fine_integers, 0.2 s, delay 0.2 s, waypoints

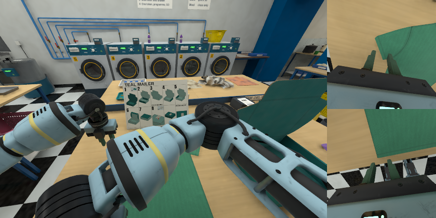R 257 116 102, 0 1 -100, 1 -100 -1, 33. L 559 197 99, -1 0 -100, 1 -100 0, 33. Base. Head -8 35. Camera 196 -12 521, 81 -12 -57, -14 -99 0
25688,11583,10188,-31340,-154,34,3327,55866,19671,9899,-31393,-173,86,3306,0,0,0,-1408,6103

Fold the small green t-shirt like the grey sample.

25688,11583,7188,-31325,-197,42,3327,56856,19531,5899,-31389,-172,98,3306,-72,10,1,-1400,6127
